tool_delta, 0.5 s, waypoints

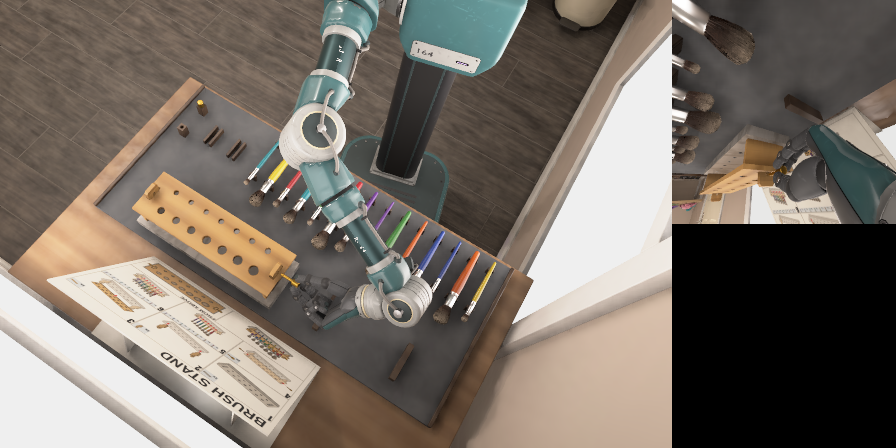R -14 986 277, -89 3 45, -17 90 -41, 4, tips 15 37 124, 24 53 125, 6 59 125, -10 43 56, -22 42 51. Base. Camera 1083, 5 92 38, 100 -6 0

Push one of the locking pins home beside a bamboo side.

R502503509501499501496t499509497i499498499m500491496r500499500l501498501 B500500499
